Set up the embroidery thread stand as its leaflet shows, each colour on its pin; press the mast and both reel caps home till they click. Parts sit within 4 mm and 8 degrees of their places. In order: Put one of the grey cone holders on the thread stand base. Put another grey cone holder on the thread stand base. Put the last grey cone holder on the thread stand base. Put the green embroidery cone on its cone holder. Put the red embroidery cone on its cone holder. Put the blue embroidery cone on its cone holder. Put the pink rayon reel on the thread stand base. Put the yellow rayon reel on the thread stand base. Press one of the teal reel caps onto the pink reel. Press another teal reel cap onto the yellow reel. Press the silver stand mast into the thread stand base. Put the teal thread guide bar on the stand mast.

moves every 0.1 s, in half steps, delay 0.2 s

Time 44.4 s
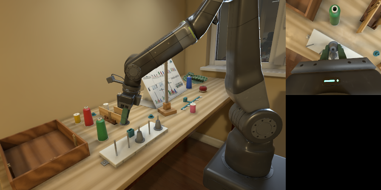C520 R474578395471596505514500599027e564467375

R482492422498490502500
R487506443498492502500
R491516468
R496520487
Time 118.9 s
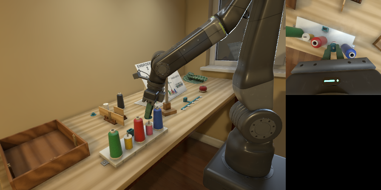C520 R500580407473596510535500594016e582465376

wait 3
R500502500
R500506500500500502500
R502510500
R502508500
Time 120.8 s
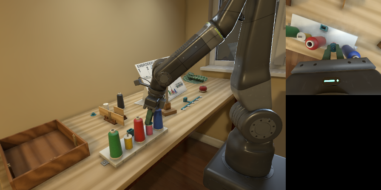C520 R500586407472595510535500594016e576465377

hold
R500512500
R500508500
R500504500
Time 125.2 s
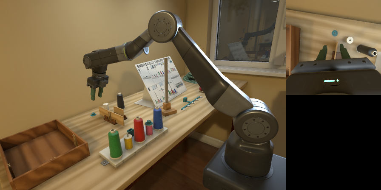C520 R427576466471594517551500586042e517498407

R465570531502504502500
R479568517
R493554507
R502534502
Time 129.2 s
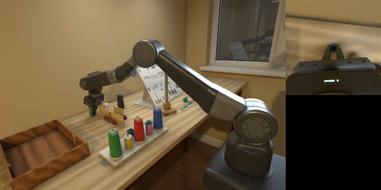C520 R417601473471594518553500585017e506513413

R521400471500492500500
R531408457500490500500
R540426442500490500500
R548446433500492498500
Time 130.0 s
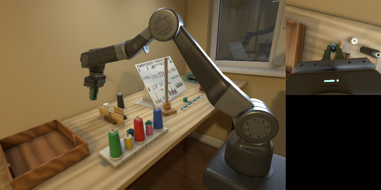C520 R432572452468594514542500591017e526488399

R558496420500490500500
R560498417498488500500
R563500415498488498500
R563498413500488498500
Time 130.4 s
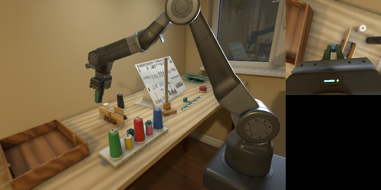C520 R442571437467594512535500594017e538478390

R564498409500488500500
R566498409498488500500
R565498411498488500500
R565500411500490500500
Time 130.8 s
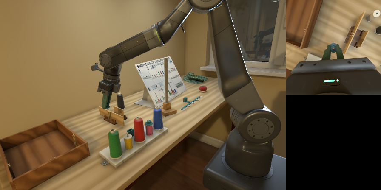C520 R455571418467594509527500596017e552471381

R566504409500490500500
R563508411498490500500
R558516420498492500500
R550526431498494500500
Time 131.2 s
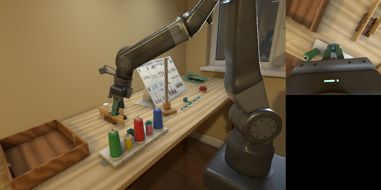C520 R470572398466594507519500598017e567467376

R534530455500494500500
R516528478
R505522493
R502512498
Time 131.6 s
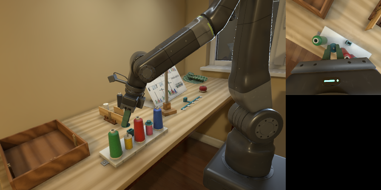C520 R479578386466594505514500599017e571466374

R502504500
hold
hold
hold
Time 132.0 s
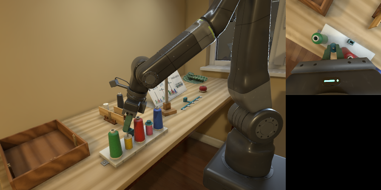C520 R479580385466594505514500599017e570466373

hold
hold
R500500502
R500502502
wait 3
R502500500
R502504500498500500500
R500508500
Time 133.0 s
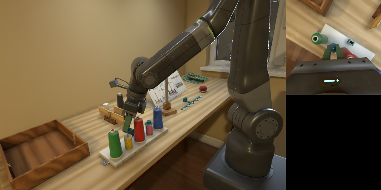C520 R479580385466594505514500599017e569466373

R500508500
R502508500
R502508500
R502510500
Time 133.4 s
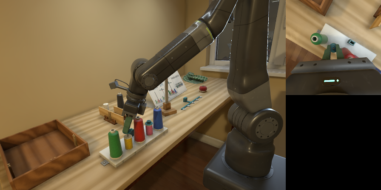C520 R479582385466594504514501599017e568467373

R502510500
R502510502
R502510502
R500510500
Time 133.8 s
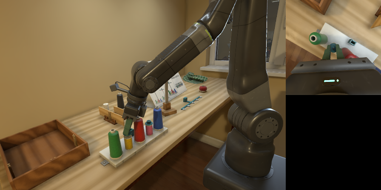C520 R479584385466594504514501599017e566467373

R500512500
R502512500
R502510500
R502512500
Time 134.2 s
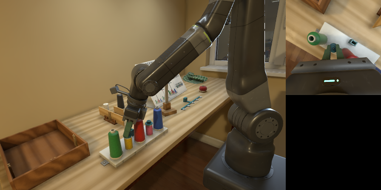C520 R479587385466594504514501599017e564467373

R502514500
hold
R502512500
R502508500
R502502500
R502498500
R502496500
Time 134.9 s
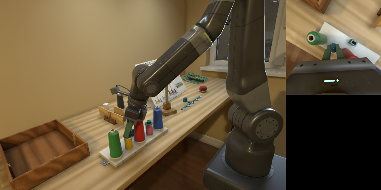C520 R479587385465594505514500599017e564467373

hold
hold
R502498500498500500510
hold
hold
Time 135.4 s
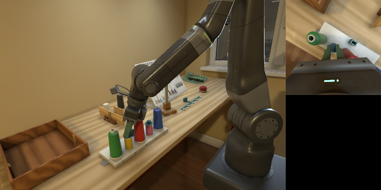C520 R479587385466594504514501599017e564467373

R502498500500500500500
hold
hold
hold
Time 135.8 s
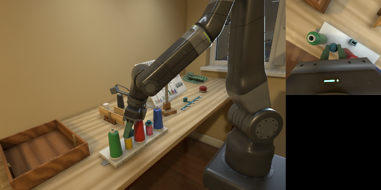C520 R479586385466594504514501599027e564467373

hold
R500484502
R502464502500502500500
R503436505500506500500
R507414509500512498513
R511404518499516496500
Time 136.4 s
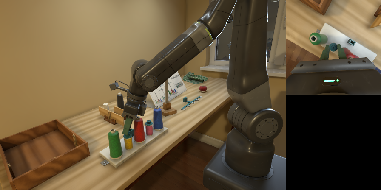C520 R479579386466594505516501599027e570466374

R516404529499520496500
R524408540499522496500
R530414550499522496500
R536422563499524496500
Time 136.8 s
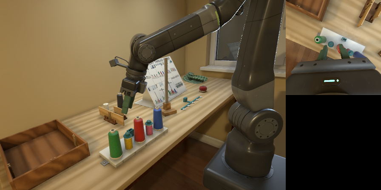C520 R482558392470595509530501595040e583465375

R541432572501526496500
R544444576501526496500
R546452580499526496500
R545458582499526496500
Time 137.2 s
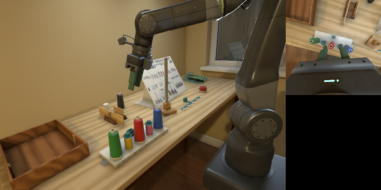C520 R491543406474596513547501588040e592465375

R546462580499526496500
R546464578499526496500
R544464578499526496500
R544464576499524496500
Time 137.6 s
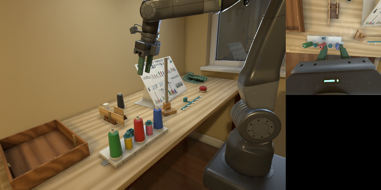C520 R501534423480597515563501577040e595465374

R542464576499524496500
R542464576499524496500
R542466576499522496500
R544466576498520498500
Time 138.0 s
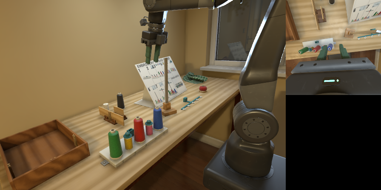C520 R510526440485597517576501565040e592465374

R544466578498520498500
R546470578498520498500
R544478576498516498500
R538490565500514498500
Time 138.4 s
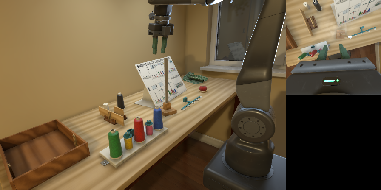C520 R520518457489598517585501553040e587464377

R530504552500510498500
R517518531500506498500
R506528513
R502524500
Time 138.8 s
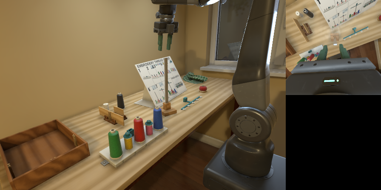C520 R526519468491598516589500546040e583465382

R502512498
R500504498500502500500
hold
hold
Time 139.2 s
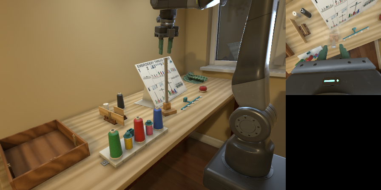C520 R526522468492598517589500545040e583465382

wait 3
R500500498
hold
hold
R503510496
R503526496
R503546496
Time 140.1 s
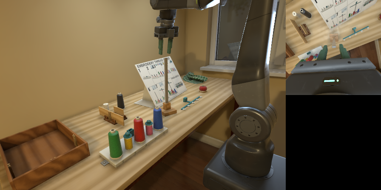C520 R526523468492598517589500545040e583465381

R500560498
R500560498502502500500
R500550498
R500534498
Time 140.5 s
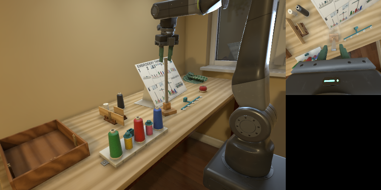C520 R527535468492598517590500544040e583465382

R500520500
hold
hold
R500498498500500500460
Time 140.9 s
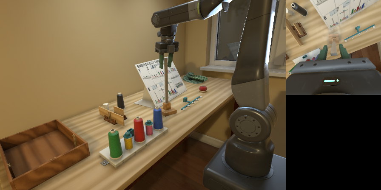C520 R526540468492598518590500544040e582465382

hold
hold
R502500500
hold
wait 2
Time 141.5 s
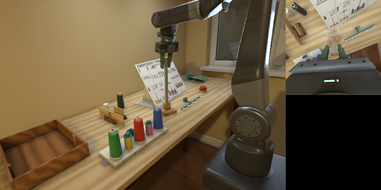C520 R527540468492598518590500544016e582465382

hold
R500492498
R500482498
R500468500
R500458500
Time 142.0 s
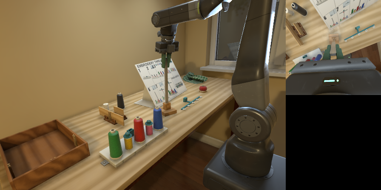C520 R527538468492598518590500544016e582465382

R500452498
R499450496
R490452484500496500500
R477456470500494500500
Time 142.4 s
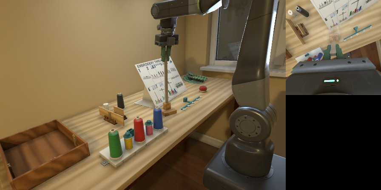C520 R526529467492598518590500544016e583465381

R462466449500492500500
R450480433500492502500
R445488426500490502500
R445494426500488500500
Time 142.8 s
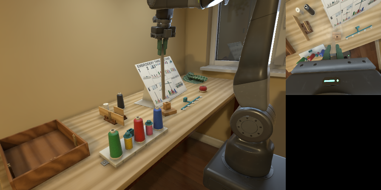C520 R519522457491598517587500549016e585465378

R443500426498486500500
R443502426498486500500
R443502426498488502500
R443504426498488502500
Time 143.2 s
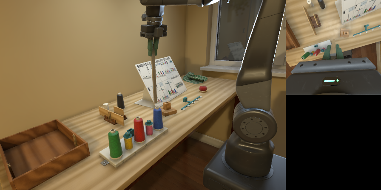C520 R506521441490598516582499557016e586464377

R442504424500486500500
R440506421500486500500
R438508419498486502500
R440514419498486502500
